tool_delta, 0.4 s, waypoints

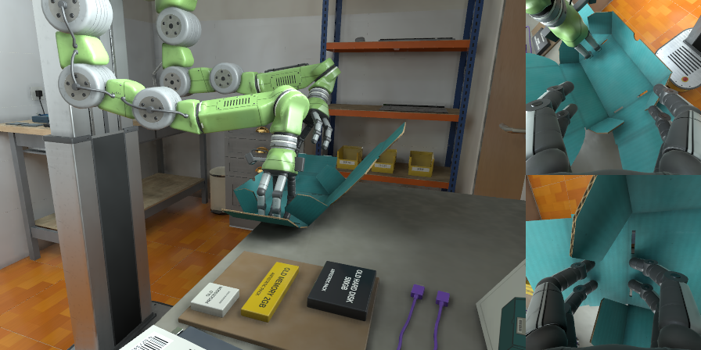R 30 313 794, -12 94 -31, 36 33 87, 47, tips 19 -33 146, 18 30 146, -18 30 146, -18 -33 146. L 118 202 1024, -27 78 -56, -53 36 77, 112, tips 18 64 146, 18 -64 147, -18 -63 147, -18 63 147. Base. Camera 1189, 0 27 96, 100 -1 0

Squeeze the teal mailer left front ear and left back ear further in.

R503502511501501500517t500500500i500517503m500517502 L490507487505509466510t500505500i500494500m500495500r500505500 B500500500
